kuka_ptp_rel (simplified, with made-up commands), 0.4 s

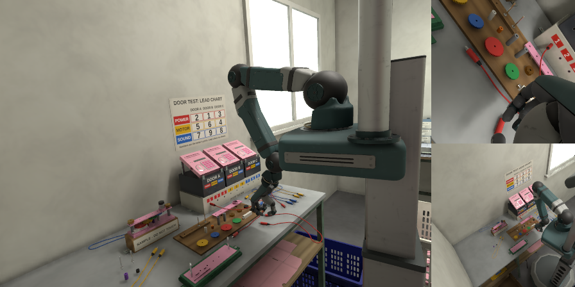R joints 16 69 141 -53 -15, 293 -61 59, -26 -9 -96, 96 -5 -26, 10, tips 17 29 106, 17 66 108, 6 44 74. Torso joints 824. Camera -76 733 527, 58 -79 -18, -81 -57 -10

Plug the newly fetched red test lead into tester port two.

PTP_REL {A1 5.29, A2 14.67, A3 -0.43, A4 -28.20, A5 32.90}
GRIP(10.2)
